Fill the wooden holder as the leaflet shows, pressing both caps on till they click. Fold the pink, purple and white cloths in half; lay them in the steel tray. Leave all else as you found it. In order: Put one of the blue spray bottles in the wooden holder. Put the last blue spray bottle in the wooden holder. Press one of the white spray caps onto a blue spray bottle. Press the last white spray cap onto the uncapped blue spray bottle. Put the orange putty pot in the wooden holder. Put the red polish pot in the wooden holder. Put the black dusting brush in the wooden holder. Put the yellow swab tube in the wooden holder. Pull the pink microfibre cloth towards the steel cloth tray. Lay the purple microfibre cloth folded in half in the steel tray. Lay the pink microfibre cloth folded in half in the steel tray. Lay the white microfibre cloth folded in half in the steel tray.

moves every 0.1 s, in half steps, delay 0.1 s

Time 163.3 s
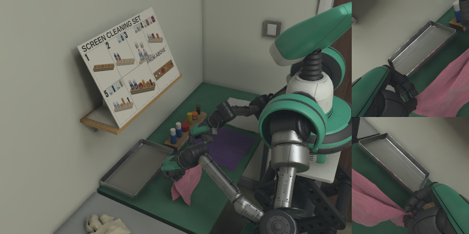C535 R514729512498600501407498537000t517544621i524559624m506557624r490543556l478542551e589717562 L491730470498600501579502439000t516456621i523442625m506445624r490457556l478458551e561699389

hold
hold
hold
hold
R506494499 L503494497500500498500
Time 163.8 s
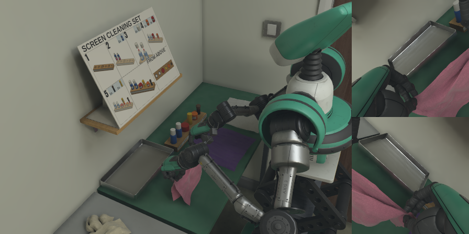C535 R514729512498600501407498537000t517544621i524559624m506557624r490543556l478542551e589717562 L491730470498600501579502439000t516456621i523442625m506445624r490457556l478458551e561699389

R511488495500500498500 L509488494
R515484494 L514484490
R517484492e493492506 L516486488498500499500
R520486489500500498500e490490511 L518488488
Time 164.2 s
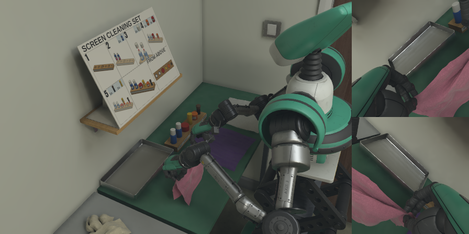C535 R517726510499600500407499537000t517544621i524559624m506557624r490543556l478542551e588716562 L493727469499600500579501439000t516456621i523442625m506445624r490457556l478458551e563699389

R524490488e492492510 L523492486
R531496484e500500502 L528498481500500498500
R537502481e508506498 L534502480
R531508482 L529510483
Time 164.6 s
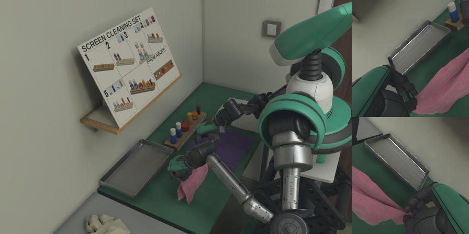C535 R523725507500600500407500537000t517544621i524559624m506557624r490543556l478542551e587716562 L499727465500600500579500439000t516455621i523442625m506445624r490457556l478458551e571701388

R522516489 L516518490
R507526496 L501528498
R495536505 L493536504
R480536513 L480534511
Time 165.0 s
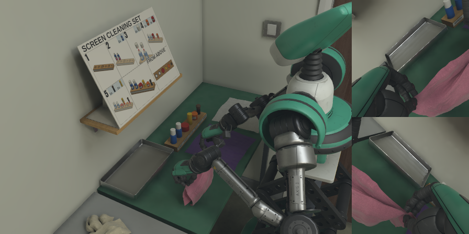C535 R525730506500600500407500537000t517544621i524559624m506557624r490543556l478542551e590718563 L500732464501600500579499439000t516455621i523442625m506445624r490457556l478458551e575702388

R470530520 L469526518
R460522524 L458518524
R455516527 L453514528
R454516529 L453514528
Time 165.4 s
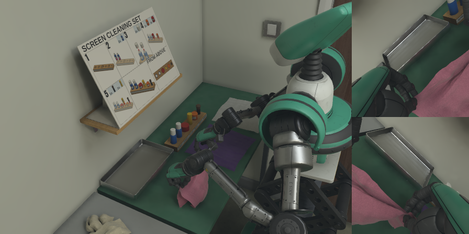C535 R519735509500600500407500537000t517544621i524559624m506557624r490543556l478542551e591718564 L494736468501600500579499439000t516455621i523442625m506445624r490457556l478458551e568702389

R454518529 L455518527
R455522529 L457522525e449492512
R457526527 L457526525
R459530526e494492510 L458528524
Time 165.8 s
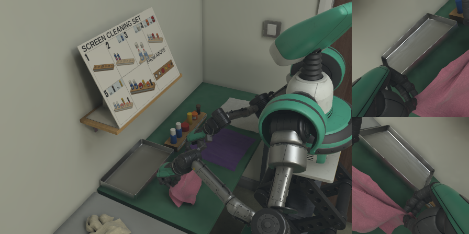C535 R509740515500600500407500537000t517544621i524559624m506557624r490543556l478542551e589717565 L484742474501600499579499439000t516455621i523442625m506445624r490457556l478458551e555700392

R458530524 L460528524
R462532523 L464530523
R466530522498500500500 L466530520
R468528520 L468528520500502502500
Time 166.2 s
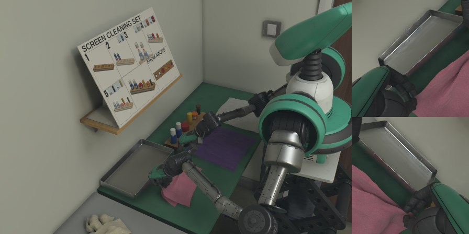C535 R501747520501600500407501537000t517544621i524559624m506557624r490543556l478542551e588715566 L476748478501600500579499439000t516455621i523442625m506445624r490457556l478458551e549704398

R471526517 L471526517
R475524516 L477524514
R478522513 L478522513
R482520510 L482518512
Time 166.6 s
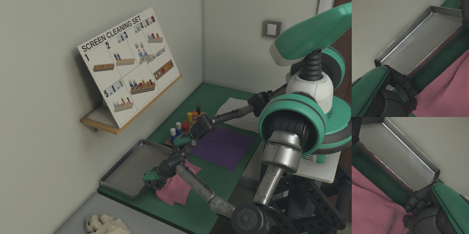C535 R495752523501600500407501537000t517544621i524559624m506557624r490543556l478542551e587715565 L471753481501600500579499438000t516456621i523442625m506445624r490457556l478458551e546707403

R484518510 L486516510
R488514509 L487514507
R489512507 L489512505
L495506503
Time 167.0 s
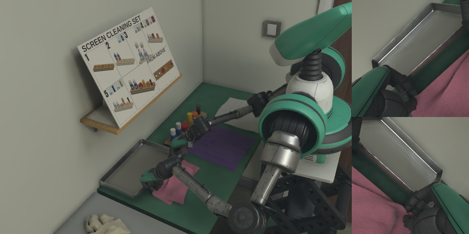C535 R493755525501600500407501537000t517544621i524559624m506557624r490543556l478542551e586714564 L468757483500600500579499438000t516456621i523442625m506445624r490457556l478458551e544709406

hold
hold
hold
R502498500 L501498498
R504496499t499506498i499494499m500495498r500499502l501499501 L503496497t500493498i499507498m500504498r500501502l500501501
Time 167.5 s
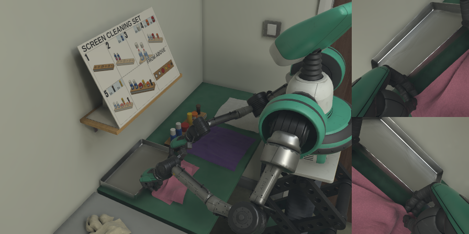C535 R492755525500600500407500537000t517544621i524559624m506557624r490543556l478542551e586714564 L468757483500600500579500438000t516455621i523442625m506445624r490457556l478458551e544709406

Rt498493501i500502500m500503500r500497504l501498505 Lt499507501i500498499m500495500r500501504l500501503
Rt498485503i500506501m500508501r500498508l500499505 Lt499516503i501493500m500490501r501503507l501503506
Rt498484503i500507501m500510501r500499507l500499504 Lt499518503i501492500m500490501r500502508l501502507
Rm500507501 Lt499512502
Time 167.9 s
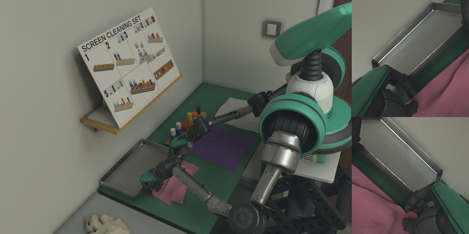C535 R493755525500600500407500537017t515532624i524564625m506564625r490540563l478540556e586714564 L468756483500600500579500438017t515468624i524436625m506436625r490460563l479461557e545709406

Rl500500502 Li500498500r500500502
Rt500499500r500500502l500500502 Lt500501500r500500501
Lr500500501
Lm501499500
hold
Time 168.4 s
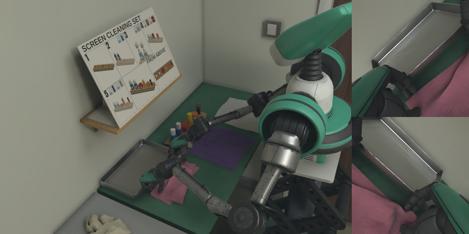C535 R493755525500600500407500537023t515528624i523566626m506566625r490540566l479539559e586714564 L469756483500600500579500438024t515473624i524434625m507434625r490460566l479461559e545709406

Rl501499501 Lm501498501
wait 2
R500494500t500497500i500503500m500503500 L500494500t500503500i500497500m500495500
R500490500 L500490500m500494500
R500484500t500497500 L500484500
R502480500t500498500i500502500 L500480500t500502500i500498500m499494500
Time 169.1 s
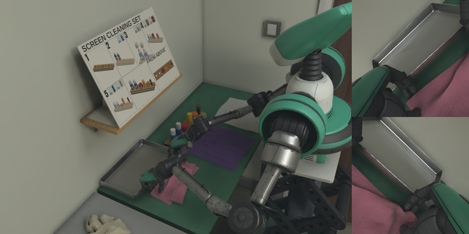C535 R493754524500600500407500537028t515525624i523568626m506569625r490540567l479539560e586714565 L469755483500600500579500438029t515475624i524431625m507431625r490460566l479461559e544709405

R501476498t500493500i500507500m500506500 L502476500t500507500i500493500m499489500
R503474497t500490500i500511500m500510500 L503474497t500510500i500490500
R507472496t500491500 L507472494t500509500m500495500
R509472496e496494509 L511472493
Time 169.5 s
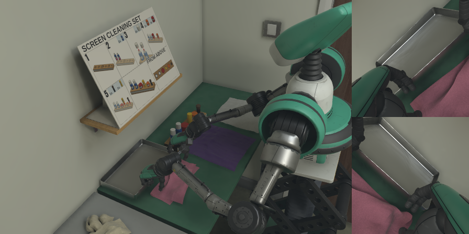C535 R493749524500600500407500537044t515518624i524577626m506576625r490540567l479539560e586713565 L469750483500600500579500438046t515483624i524423625m506420625r490460566l479461559e544707404

R513472493m500502500e498494509 L515472492
R516474490 L516474490
R518476490 L516476490
R518480490 L518480490
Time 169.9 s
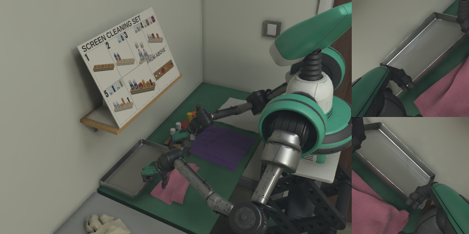C535 R496743522500600500407500537050t515514624i524580626m506579625r490540567l479539560e585713566 L472745481500600500579500438050t515486624i524421625m506420625r490460566l479461559e545704401

R514482490 L516482490
R513486493 L513486493
R507492496
hold
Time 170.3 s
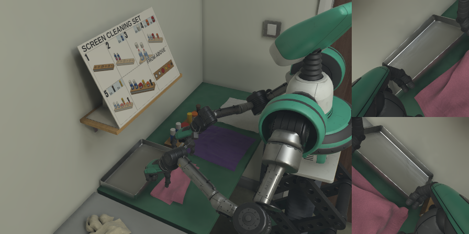C535 R499740521500600500407500537050t515514624i524580626m506580625r490540567l479539560e586713566 L475741479500600500579500438050t515486624i524421625m506420625r490460566l479461559e546702398

L500500500
hold
Rt500497500i500502500m500502500 L502498501t500502500i500497500m500498500
R508498506t500492500i500508500m500508500 L508498506t500508500i500492500m500493500
R517498512t500490500i500510500m500510500 L515498513t500510500i500489500m500490500
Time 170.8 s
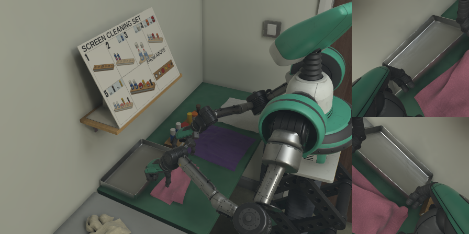C535 R500740521500600500407500537056t515511624i524582626m506582625r490540567l479539560e586713567 L475741480500600500579500438055t515488624i524418625m506418625r490460566l479461559e546702398

R523500519t500492500 L521500520
R526500523m500504500 L526500525
R531500528 L529498528
R536500529 L534498529t500501500
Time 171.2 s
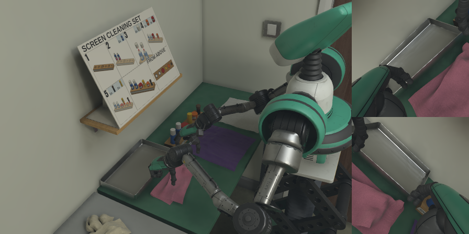C535 R505740526500600500407500537071t515504624i524590626m507590625r490540567l479539560e591715571 L480741484500600500579500438071t515496624i524410625m506410625r490460566l479461559e547704400

R540500532 L536498532
R543502535 L541500535
R546502538e541504542 L544500539
R548502540 L547502542
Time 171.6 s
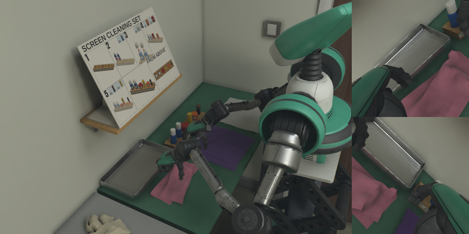C535 R514740533500600500407500537071t515504624i524590626m507590625r490540567l479539560e599717579 L489741491500600500579499438072t515497624i524410625m506410625r490460566l479461559e547707402

R551502541 L547502544
R551504543 L550502546
R554504545 L552502545
R556504546 L554502547
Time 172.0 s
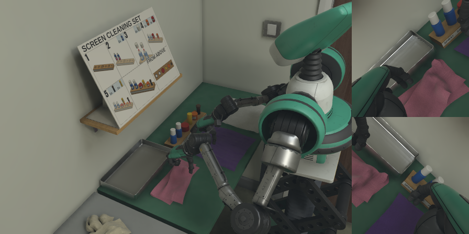C535 R523741540500600500407500537071t515504624i524590626m507590625r490540567l479539560e607718585 L497742500500600500579500438072t515497624i524410625m506410625r490460566l479461559e547711406

R559504548502502500500 L557504548
R562506547502504500500e570486543 L559504550
R567510548500504500500e576480544 L563508549502502500500
R567512550500504500500e582474542 L563510551
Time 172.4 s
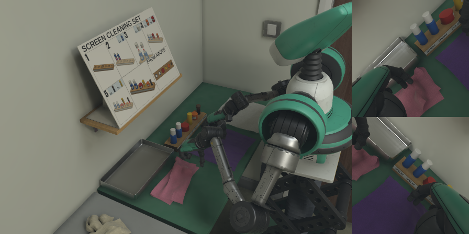C535 R535742550500600500408500539071t515504624i524590626m507590625r490540567l479539560e620716593 L509743510500600500579500438072t515497624i524410625m506410625r490460566l479461559e548717414

R567514548500504500500 L563514549500502500500
R562514545502504500500 L559514548500502502500
R555516542502504500500 L553516543
R548518538500504500500 L546518538502502500500
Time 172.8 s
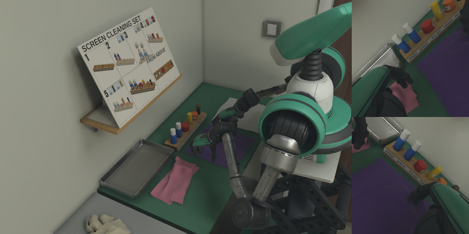C535 R550746561499600501409499542071t515504624i524590626m507590625r490540567l479539560e641708602 L523746521500600500578501437072t515497624i524410625m506410625r490460566l479461559e552725424

R538518532500504500500 L536518532
R531518528500504500500 L529518528500502500500
R520516524 L522516524500502500500
R515518519500502500500 L515516519
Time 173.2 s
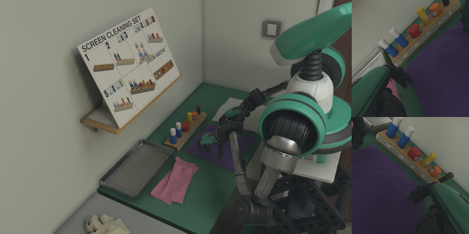C535 R557749567499600500410499544071t515504624i524590626m507590625r490540567l479539560e650702606 L529750527500600500577501436072t515497624i524410625m506410625r490460566l479461559e554728430

R510518514 L508518515
R507520511 L504518509
R504518507 L503518505
R503514503 L505514505
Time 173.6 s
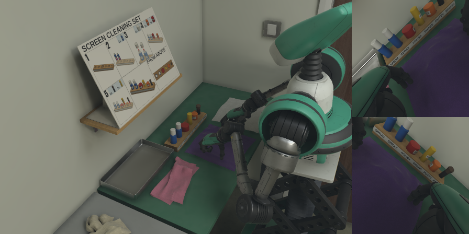C535 R558753570499600500410499544071t515504624i524590626m507590625r490540567l479539560e653700606 L531754529500600501577500436072t515497624i524410625m506410625r490460566l479461559e556729431

R502508501 L503508503
hold
hold
hold
R500504500 L500504498
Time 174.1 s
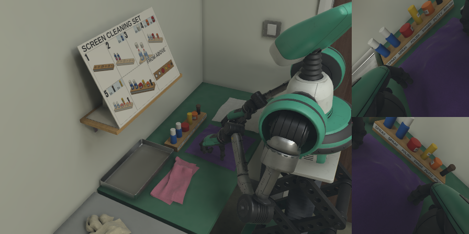C535 R558755570499600500410499544071t515504624i524590626m507590625r490540567l479539560e653700606 L531755530500600501577501436072t515497624i524410625m506410625r490460566l479461559e556729431

R498510500 L501514498
R498516500 L501522498
R500516500 L502520500
R500514498 L502516500
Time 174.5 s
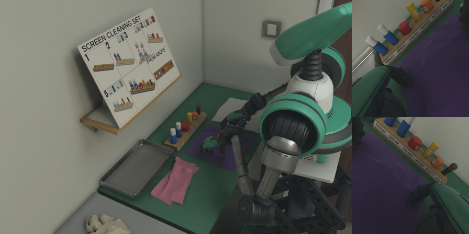C535 R558757570499600500410499544071t515504624i524590626m507590625r490540567l479539560e653701605 L531759529500600501577501436072t515497624i524410625m506410625r490460566l479461559e557729430

R500512500 L502512500
R500510500 L500510500
R502510500 L500512500
Rm500501500 Lt501500500
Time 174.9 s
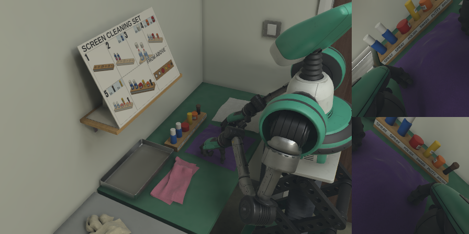C535 R558758570498600501410498544071t514504624i524590626m506590625r490540567l479539560e653702605 L531760529500600501577501436072t514497624i524410625m506410625r490460566l479461559e557729430

L500510498
Lt501499500
Rm500501501 L501508498
R502508501t501500500 Lm501499501
Rm501502501 Lm501499501
Rt501499500 L500508500t501499501
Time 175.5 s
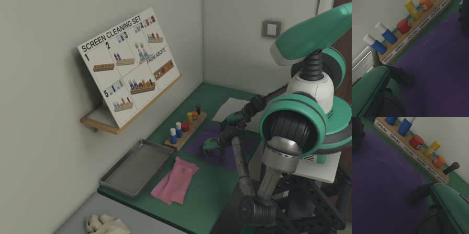C535 R558758570498600501410498544071t515504624i523590626m506590625r490540567l479539560e653702605 L531759529499600501577501436072t515497624i524410625m506410625r490460566l479461559e557729430

hold
Rt501499500
Lt501499500
R500508500
Rt500501500i500501500m500500501 Lt500497499i500503500m500502500
R499508502t501509500i500497500m500496500r500500498l500500499 L499508502t501493501i500506501m500504500r500500499
R497508503t501518499i500492500m500492499r500500497l500500497 L497508503t501484500i499511500m500509499r500500497l501499498
R495508503t501525499i499489500m500489499 L495508503t501475499i499513500m500513499
